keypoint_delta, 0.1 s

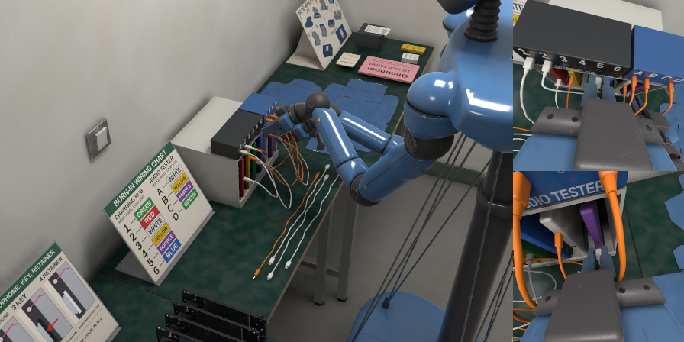R 82 1279 1821, -70 64 32, 41 0 91, 11. L 28 1156 1697, -70 64 32, 41 0 91, 12. Base. Camera 1395, 0 62 79, 100 1 0

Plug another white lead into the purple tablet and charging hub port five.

R500500500505500510495500490 L500500500495500490505500510 B500500500
